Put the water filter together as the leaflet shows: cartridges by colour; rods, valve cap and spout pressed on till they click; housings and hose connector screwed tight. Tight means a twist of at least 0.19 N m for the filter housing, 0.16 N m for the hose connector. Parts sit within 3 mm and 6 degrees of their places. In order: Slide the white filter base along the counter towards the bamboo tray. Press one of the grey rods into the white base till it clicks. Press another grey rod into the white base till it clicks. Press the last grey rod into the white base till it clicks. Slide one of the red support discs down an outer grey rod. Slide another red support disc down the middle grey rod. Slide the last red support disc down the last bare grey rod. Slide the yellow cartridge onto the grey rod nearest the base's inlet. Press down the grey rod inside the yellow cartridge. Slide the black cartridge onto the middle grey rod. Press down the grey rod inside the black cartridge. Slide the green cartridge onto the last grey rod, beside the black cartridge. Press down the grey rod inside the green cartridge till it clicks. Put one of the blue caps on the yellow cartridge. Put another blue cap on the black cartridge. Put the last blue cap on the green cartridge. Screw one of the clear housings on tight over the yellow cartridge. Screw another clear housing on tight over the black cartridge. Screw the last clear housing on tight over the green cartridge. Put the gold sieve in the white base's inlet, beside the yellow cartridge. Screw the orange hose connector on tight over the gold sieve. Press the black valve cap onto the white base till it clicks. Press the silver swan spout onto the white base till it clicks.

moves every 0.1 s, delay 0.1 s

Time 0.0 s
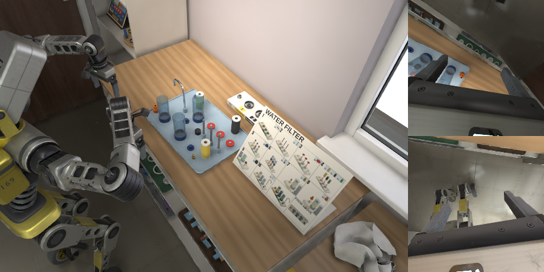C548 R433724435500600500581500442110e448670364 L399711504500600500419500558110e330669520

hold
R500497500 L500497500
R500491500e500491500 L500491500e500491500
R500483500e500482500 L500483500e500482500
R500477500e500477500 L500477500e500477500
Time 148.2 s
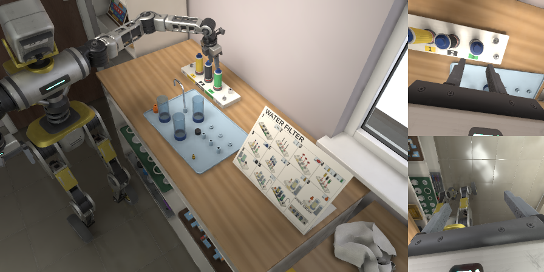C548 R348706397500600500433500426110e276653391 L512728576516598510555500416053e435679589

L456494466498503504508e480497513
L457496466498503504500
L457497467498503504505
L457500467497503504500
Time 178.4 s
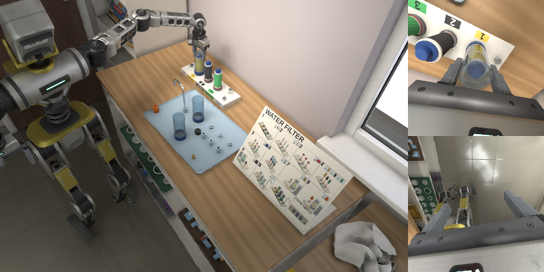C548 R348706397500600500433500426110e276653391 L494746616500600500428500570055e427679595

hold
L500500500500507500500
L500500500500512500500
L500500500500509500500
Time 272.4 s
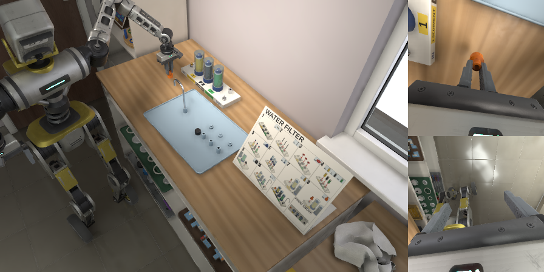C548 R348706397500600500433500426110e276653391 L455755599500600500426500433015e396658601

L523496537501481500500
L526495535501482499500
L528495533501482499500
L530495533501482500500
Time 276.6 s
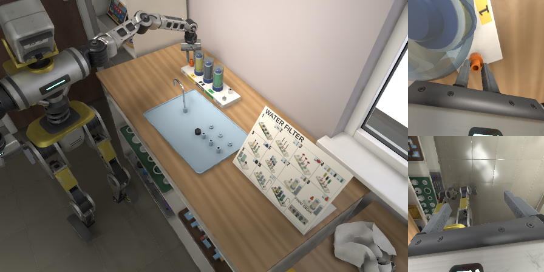C548 R348706397500600500433500426110e276653391 L483762633500600500401500487024e427682595

L499500499500447500500e497498501
L499500498500447500500
L499500498500447500500
L499500499500451500483
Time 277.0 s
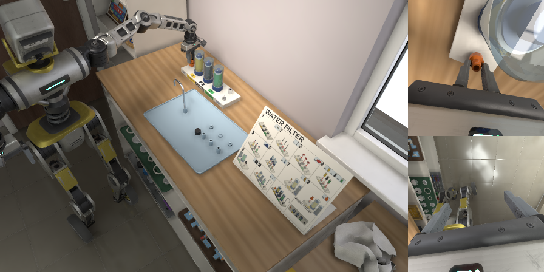C548 R348706397500600500433500426110e276653391 L482762633500600500440500420024e427681595

L500500499500471500500
L500500500500495500500
L500500501500521500500
L501500501500541500500
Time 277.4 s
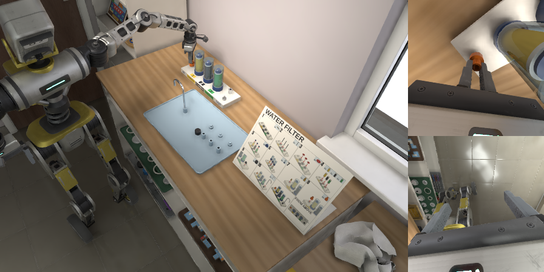C548 R348706397500600500433500426110e276653391 L482762632500600500479499402016e427679595

L501500501500550500500
L501500501500552499500
L501500501500552500500e498505502
L501500500500551500500
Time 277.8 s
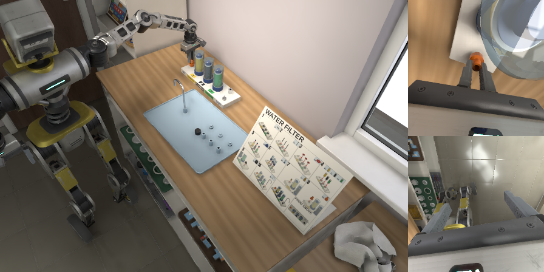C548 R348706397500600500433500426110e276653391 L482762633500600500422500437015e427680595

L501500500500551500500
L501500499500548500510
L500500499500532500508
L500500500500510500500
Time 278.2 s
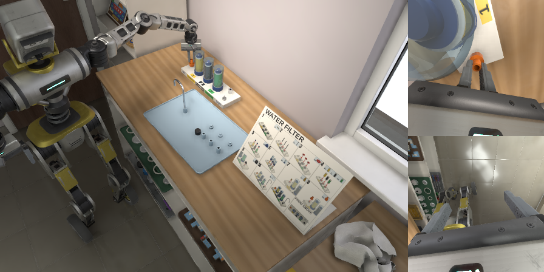C548 R348706397500600500433500426110e276653391 L483762633500600500400500507021e427682595

L500500501500481500500
L499500500500458500500
L498500499500449500500
L498500499500447500500e498498502
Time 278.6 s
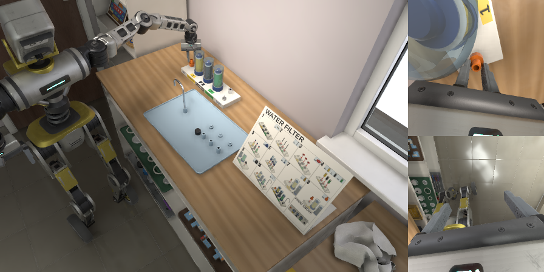C548 R348706397500600500433500426110e276653391 L483762633500600500401500487023e427681595

L498500499500447500500
L499500499500447500500
L499500499500447500500
L500500498500451500484
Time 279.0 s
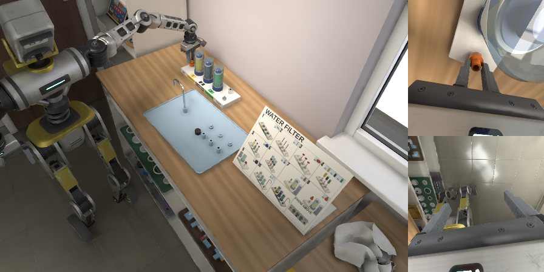C548 R348706397500600500433500426110e276653391 L482762633500600500440500420023e427680595

L500500499500470500500
L500500500500495500500
L500500501500522500500
L500500501500541500500
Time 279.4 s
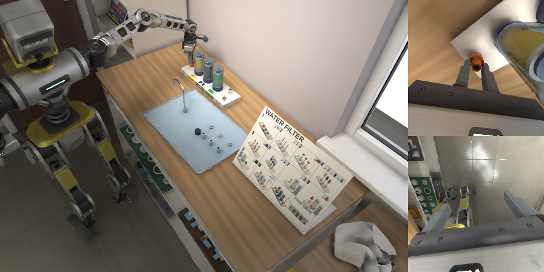C548 R348706397500600500433500426110e276653391 L482762632500600500479500402016e427679595

L500500501500550500500e498505502
L501500501500552500500
L501500501500552500500
L501500501500551500500
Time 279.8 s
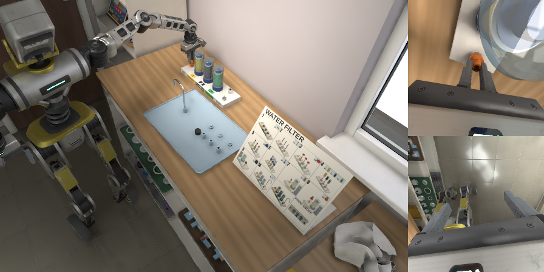C548 R348706397500600500433500426110e276653391 L483762633500600500422500438016e427681595

L501500500500551500500
L501500500500548500500
L500500500500530500500
L500500500500511500500
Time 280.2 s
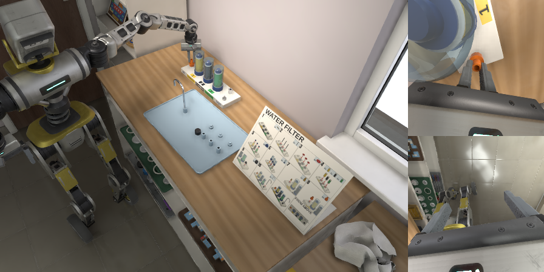C548 R348706397500600500433500426110e276653391 L483762633500600500400500507016e427682595

hold
hold
L499500500500501500510
L499500500500499500508
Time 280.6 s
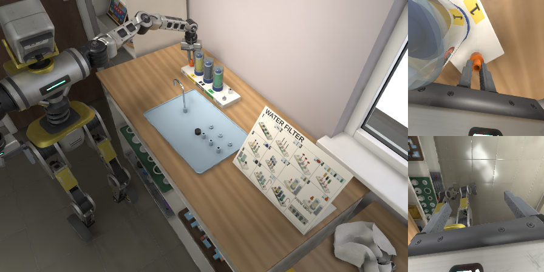C548 R348706397500600500433500426110e276653391 L483762633500600500401500517016e427682595

L499500500500480500500
L499500500500458500500e499500501
L499500499500449500500
L498500499500447500500
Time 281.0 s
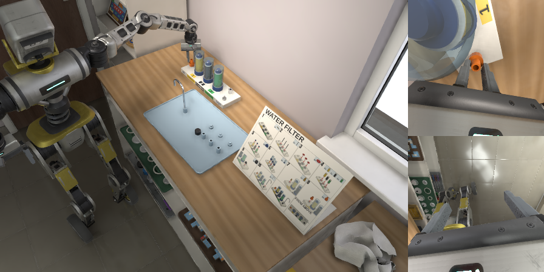C548 R348706397500600500433500426110e276653391 L483762633500600500401500487024e427682595

L498500499500447500500
L499500499500447500500
L499500499500447500500
L500500498500451499484e498497502
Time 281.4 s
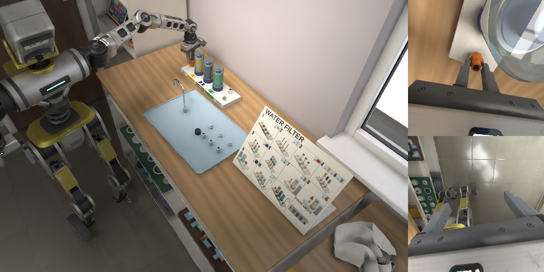C548 R348706397500600500433500426110e276653391 L482762633499600500439500420024e427680595

L500500499500470499500
L500500500500494500500
L500500501500522500500
L500500501500542500500
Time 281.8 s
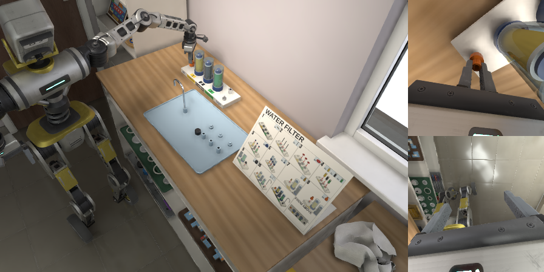C548 R348706397500600500433500426110e276653391 L482762632500600500480500402016e427679595

L501500501500550500500
L501500501500551500500
L501500501500551500500
L501500500500552500500
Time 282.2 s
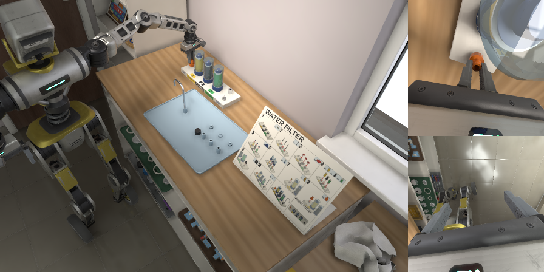C548 R348706397500600500433500426110e276653391 L482762633500600500422500437016e427680595

Re500499500 L501500500500552500500e499506500
L501500499500548500510
L500500499500531500508
L500500500500510500500
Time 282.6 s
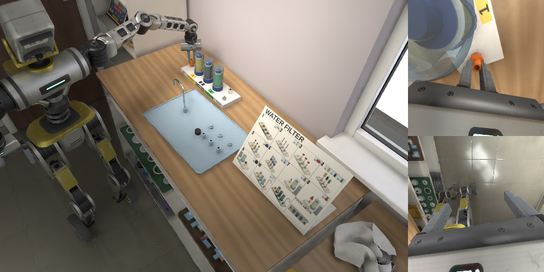C548 R348706397500600500433500426110e276653391 L483762633500600500400500507024e427682595

L500500501500482500500
L499500500500459500500
L498500499500448500500
L498500500500447500500
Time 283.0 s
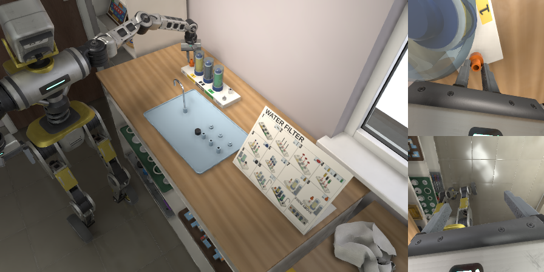C548 R348706397500600500433500426110e276653391 L483762633500600500401500488024e427682595

L499500499500447500500e497499502
L499500498500447500500
L499500498500447500500
L499500499500450500484
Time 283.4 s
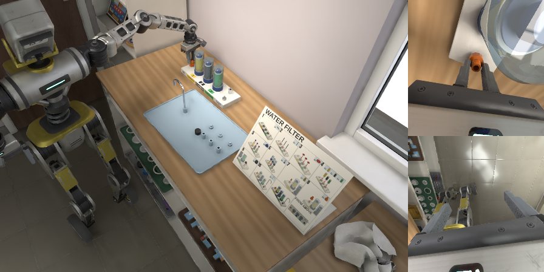C548 R348706397500600500433500426110e276653391 L482762632500600500439500421024e427681595

L500500499500470500500
L500500500500495500500
L500500501500522500500
L501500501500542500500
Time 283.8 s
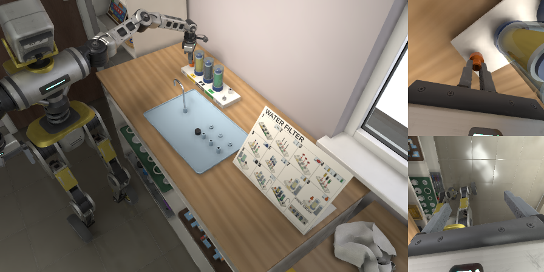C548 R348706397500600500433500426110e276653391 L482762632500600500479500402015e427680595

L501500501500550500500
L501500501500551500500
L501500500500551500500
L501500500500552500500
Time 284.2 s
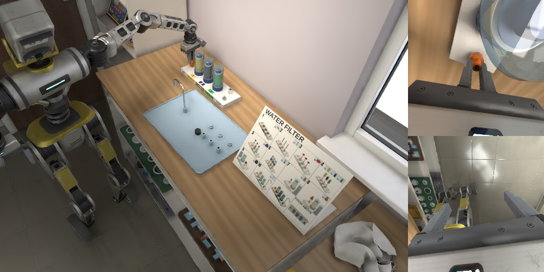C548 R348706397500600500433500426110e276653391 L482762633500600500422500437015e427681595

Re501500500 L501500500500552500500e499506500
L501500499500548500510
L500500499500531500509
L500500500500510500500
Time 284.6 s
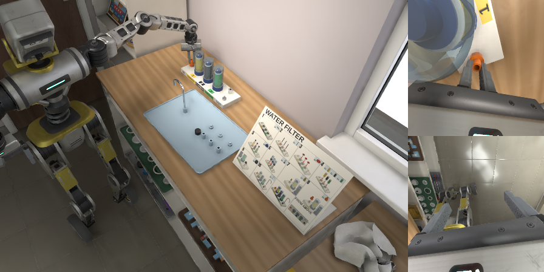C548 R348706397500600500433500426110e276653391 L483762633500600500400500507023e427682595

L500500501500482500500
L499500500500459500500
L498500499500448500500
L498500499500447500500
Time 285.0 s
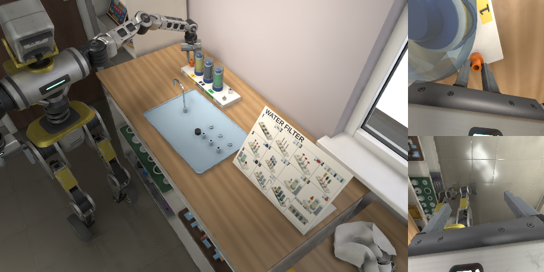C548 R348706397500600500433500426110e276653391 L483762633500600500401500488024e427682595

L499500499500447500500e498499501
L499500499500447500500
L499500499500447499500
L499500499500451500483
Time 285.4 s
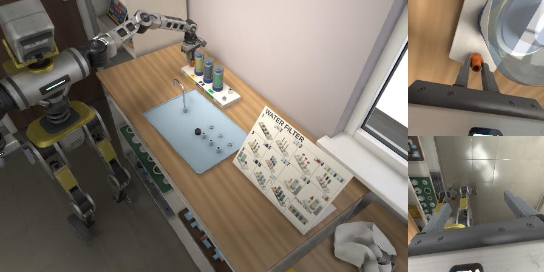C548 R348706397500600500433500426110e276653391 L482762632500600500439500420024e427681595

L500500499500470500500
L500500500500494500500
L500500501500521500500
L501500501500542500500
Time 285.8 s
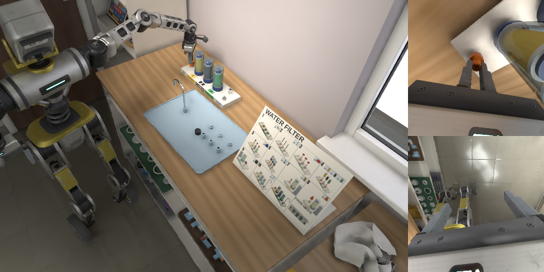C548 R348706397500600500433500426110e276653391 L482762632500600500479500402016e427680595

L501500501500551500500
L501500501500551500500
L501500501500551500500
L501500500500552500500
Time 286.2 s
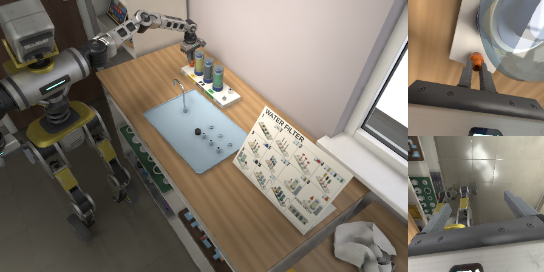C548 R348706397500600500433500426110e276653391 L482762633500600500422500437016e427681595

Re500499500 L501500500500552500500e499506501
L501500499500548500500
L500500499500530500500
hold
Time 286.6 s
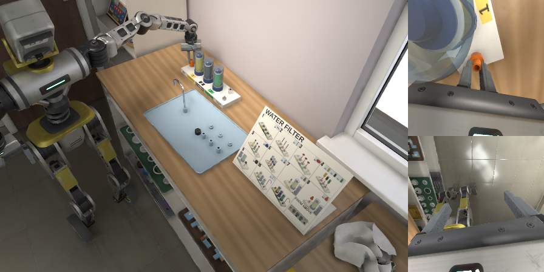C548 R348706397500600500433500426110e276653391 L483762633500600500400500507016e427682595

hold
L499500499
L499500499500500500510
L499500499500501500508
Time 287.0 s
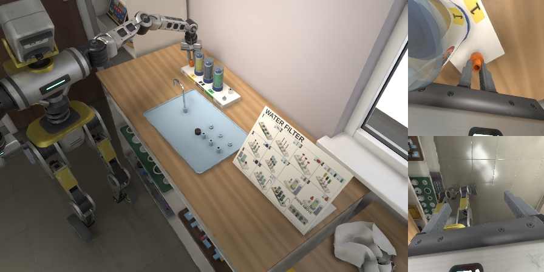C548 R348706397500600500433500426110e276653391 L483762633500600500401500517016e427683595

L500500500500499500500
L499500501500480500500
L499500500500459500500
L498500500500449500500
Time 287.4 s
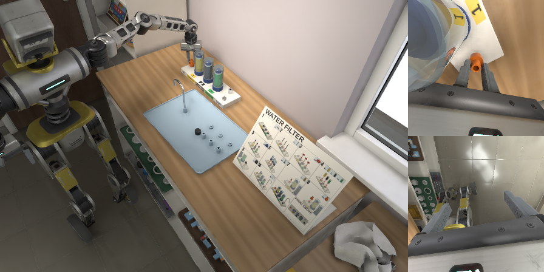C548 R348706397500600500433500426110e276653391 L483762633500600500400500506024e427682595

L498500499500447500500
L499500499500446500500e499498501
L499500499500447500500
L499500499500447500500
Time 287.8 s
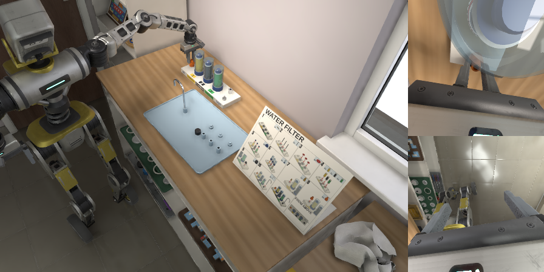C548 R348706397500600500433500426110e276653391 L482762633500600500425500434024e427681595

L499500498500451500484
L500500499500470500500
L500500500500495500500
L500500501500522500500
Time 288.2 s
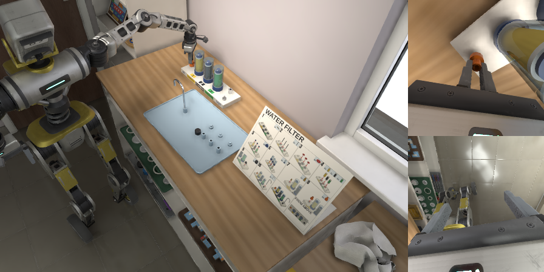C548 R348706397500600500433500426110e276653391 L482762632500600500481500402016e427680594

L501500501500541500500
L501500501500550500500
L501500501500552500500e498505502
L501500501500551500500
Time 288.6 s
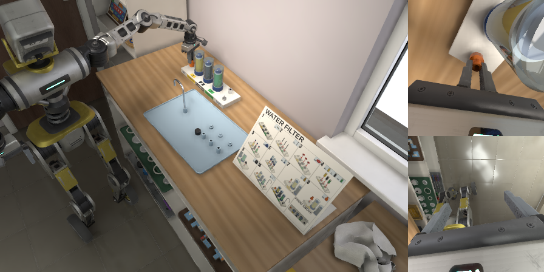C548 R348706397500600500433500426110e276653391 L482762633500600500436500424016e427680595

L501500500499551500500
L501500500500552500500
L501500499500548500510
L500500499499531500508
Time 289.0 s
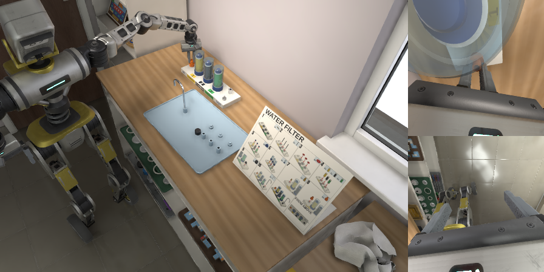C548 R348706397500600500433500426110e276653391 L483762633500600501400500490016e427682595

L500500499500510500500
L500500500500482500500
L499500501500459500500
L498500500500448500500e498498502
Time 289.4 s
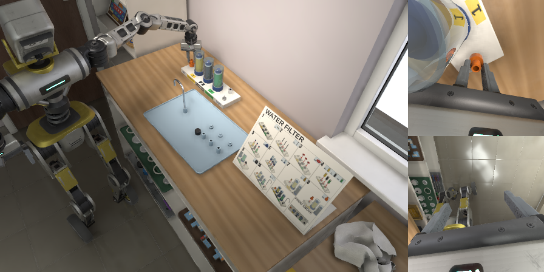C548 R348706397500600500433500426110e276653391 L483763633500600500400500506024e427682595

L498500499500447500500
L498500499500447500500
L499500499500447500500
L500500498500447500500
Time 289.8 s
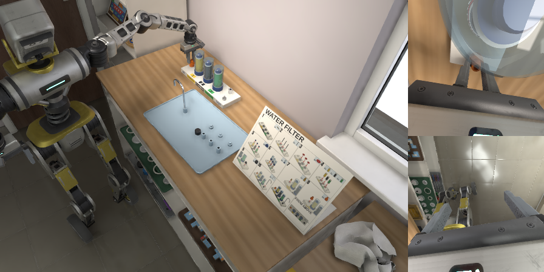C548 R348706397500600500433500426110e276653391 L482763633500600500425500434024e427681595

L500500498500451500484
L499500499500470500500e499500502
L499500500500495500500
L500500501500522500500
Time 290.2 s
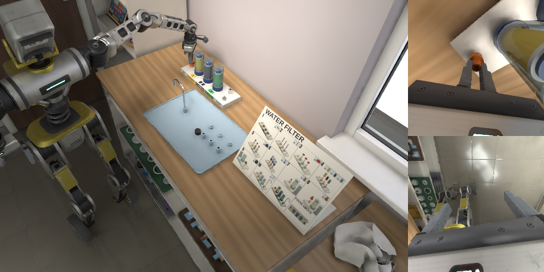C548 R348706397500600500433500426110e276653391 L482763632500600500481500402015e427680595

L500500501500541500500
L501500501500550500500
L501500501500551500500
L501500501500551500500
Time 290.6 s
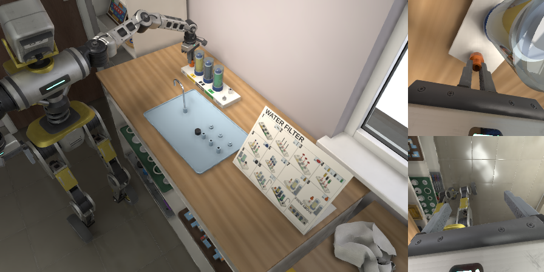C548 R348706397500600500433500426110e276653391 L482763633500600500436500424015e427681595

L501500500500552500500
L501500500500552500500
L501500499500548500510e500507500
L500500499500531500509
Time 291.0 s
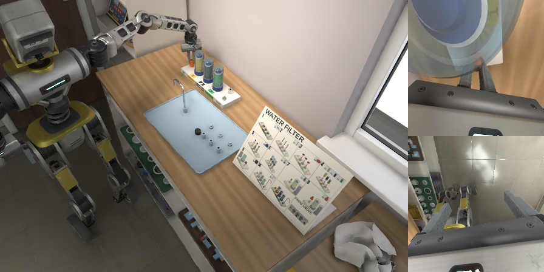C548 R348706397500600500433500426110e276653391 L483763633500600500400500490015e427682595

L500500500500510500500
L499500501500482500500
L499500500500459500500
L499500500500448500500
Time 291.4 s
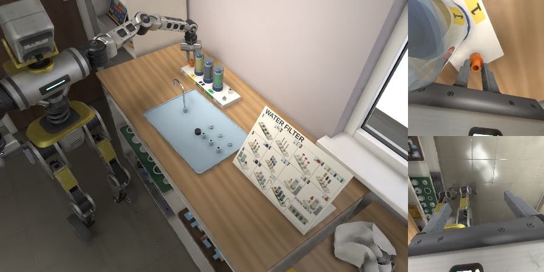C548 R348706397500600500433500426110e276653391 L483763633500600500400500506024e427683595

L499500499500447500500
L498500499500447500500
L498500499500447500500
L499500499500447500500e498498501
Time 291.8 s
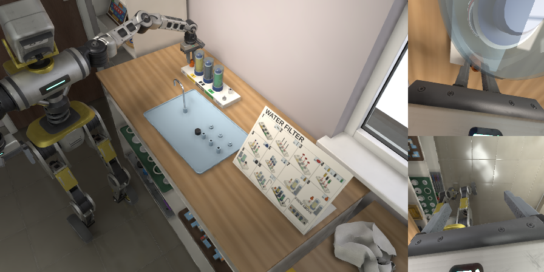C548 R348706397500600500433500426110e276653391 L482763633500600500425500434024e427681595

L500500498500451500483
L500500499500470500500
L500500500500495500500
L500500501500522500500
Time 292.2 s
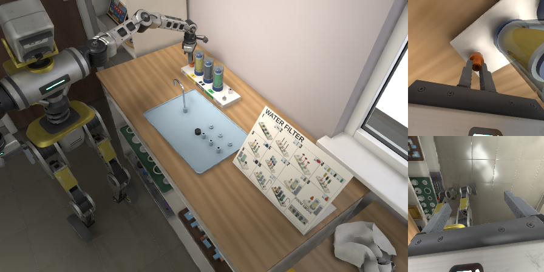C548 R348706397500600500433500426110e276653391 L482763632500600500480500402015e427680595

L501500501500541500500
L501500501500550500500
L501500501500551500500
L501500501500551500500
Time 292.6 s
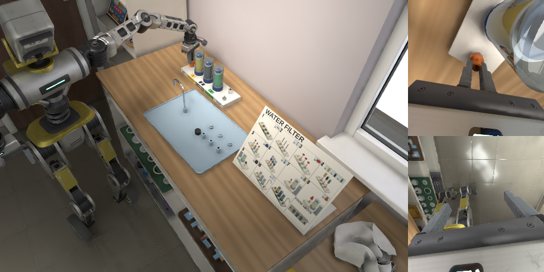C548 R348706397500600500433500426110e276653391 L482763633500600500435500424015e427681595

L501500500500552500500e500505501
L501500500500552500500
L501500499500548500500
L500500499500530500500
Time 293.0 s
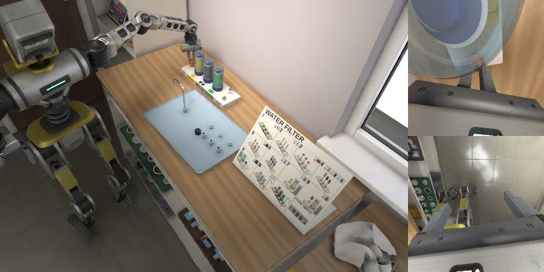C548 R348706397500600500433500426110e276653391 L483763633500600500400500490015e427682595

hold
L499500499
L499500499499500501500
hold
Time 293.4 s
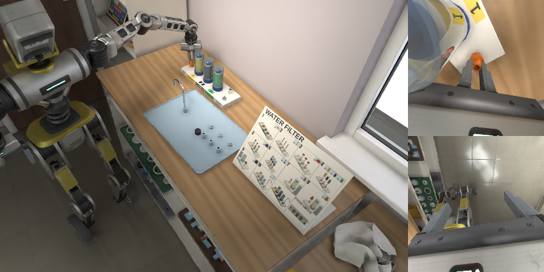C548 R348706397500600500433500426110e276653391 L483763633500600501401500517015e427682595

hold
L499500499500501500510
L499500499500499500509
L499500500500480500500
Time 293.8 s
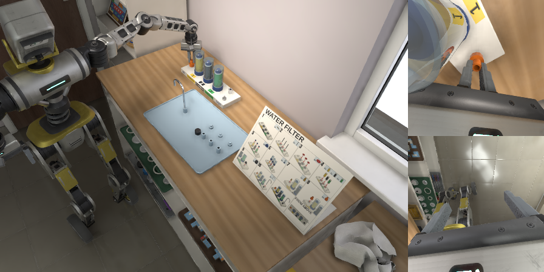C548 R348706397500600500433500426110e276653391 L483763633500600500402500518025e428683594

L498500500500458500500
Re500500499 L498500499500448500500e498499501
L498500500500447500500
L499500499500447500500
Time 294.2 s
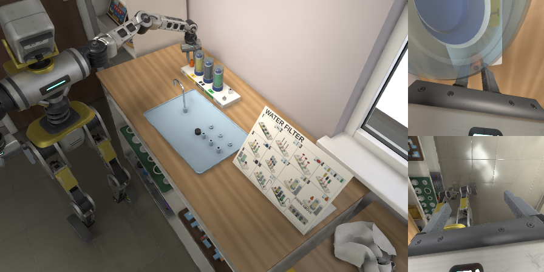C548 R348706397500600500433500426110e276653391 L483763633500600500405500468024e427682595

L499500499500447500500
L499500498500447500500
L499500498500451500483
L500500499500470500500
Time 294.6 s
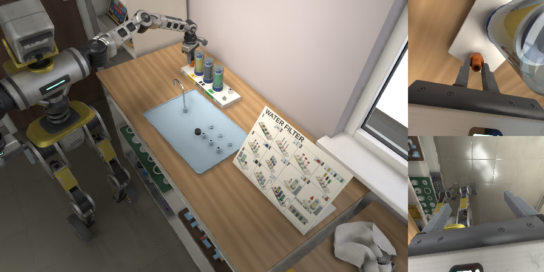C548 R348706397500600500433500426110e276653391 L482763632500600500457500410024e427680595

L500500500500495500500
L500500501500522499500
L501500501500542499500e497504503
L501500501500550500500
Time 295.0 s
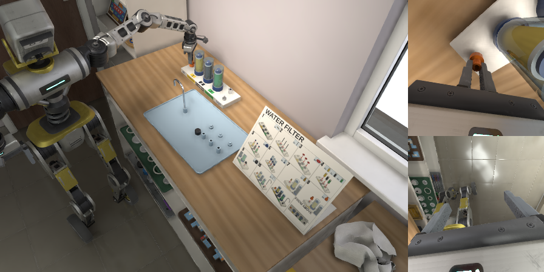C548 R348706397500600500433500426110e276653391 L482763632500600500468500405016e427680594

L501500501500551500500
L501500501500551500500
L502500500500551500500
L502500500500552500500
